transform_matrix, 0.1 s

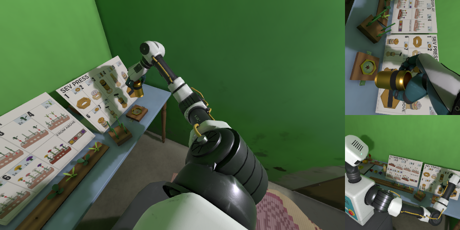R 556 -454 212, 37 -18 -91, 32 95 -5, 46, tips 15 15 124, 24 77 125, 6 76 125, -10 43 56, -22 41 51. Base. Head -56 47. Camera 70 -54 644, 34 -57 -75, -83 -56 5
matrix: -0.871 0.318 0.374 0.556 0.269 0.947 -0.178 -0.454 -0.410 -0.054 -0.910 0.212; gripper: 0.046; thumb: 0.015 0.015 0.124; index: 0.024 0.077 0.125; middle: 0.006 0.076 0.125; ring: -0.010 0.043 0.056; little: -0.022 0.041 0.051
base: 0.000 0.000 0.000
head: -0.979 0.821

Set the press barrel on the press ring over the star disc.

matrix: -0.884 0.107 0.455 0.554 0.090 0.994 -0.059 -0.427 -0.459 -0.011 -0.888 0.167; gripper: 0.032; thumb: 0.017 0.047 0.116; index: 0.022 0.059 0.122; middle: 0.006 0.060 0.120; ring: -0.010 0.042 0.056; little: -0.021 0.041 0.051
